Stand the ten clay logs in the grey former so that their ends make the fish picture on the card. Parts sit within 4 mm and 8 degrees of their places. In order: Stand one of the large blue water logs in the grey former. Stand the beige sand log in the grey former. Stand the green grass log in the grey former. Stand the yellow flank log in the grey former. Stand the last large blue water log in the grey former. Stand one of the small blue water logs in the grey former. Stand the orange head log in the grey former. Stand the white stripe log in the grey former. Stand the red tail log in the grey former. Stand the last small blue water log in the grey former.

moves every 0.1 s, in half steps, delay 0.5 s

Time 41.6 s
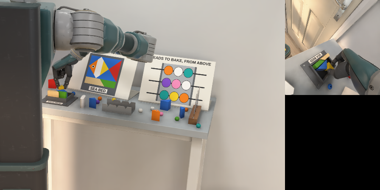C519 R424638657498600499401498489002t515534625i516557626m507545563r490542556l478542551e503580605

hold
R497500497
R497500495
R496500493
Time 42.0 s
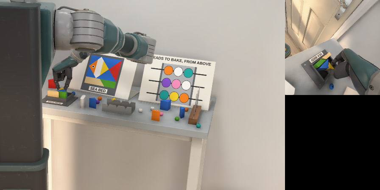C519 R424640657498600499401498489002t515534625i516557626m507545563r490542556l478542551e503581605

R496498493
hold
R499498494
hold
hold
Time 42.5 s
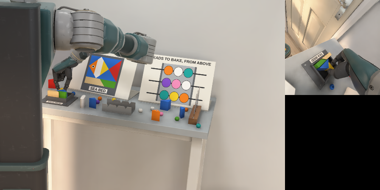C519 R424640657498600499401498489002t515534625i516557626m507545563r490542556l478542551e503581604

hold
R497500497
R497500495
hold
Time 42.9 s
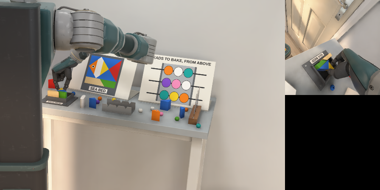C519 R424640656498600499401498489002t515534625i516557626m507545563r490542556l478542551e503581604

R499498494
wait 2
R498500500
hold
R499498502
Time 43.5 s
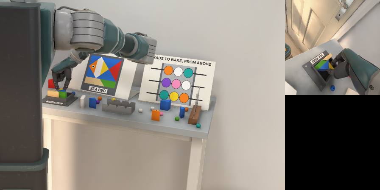C519 R424640655498600499401498489002t515534625i516557626m507545563r490542556l478542551e504581604

hold
hold
hold
R500500498t501511497i502490497
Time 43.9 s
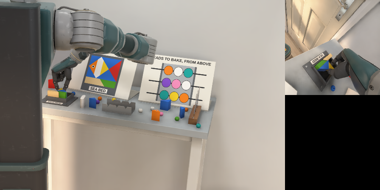C519 R424640655498600499401498489002t515534625i516557626m507545563r490542556l478542551e504581604

R500502498t500504499i500496499
Rt500499500i500501500
R497498497t500498500
Rt500498500i500501500
R498494499t501498500i500502500
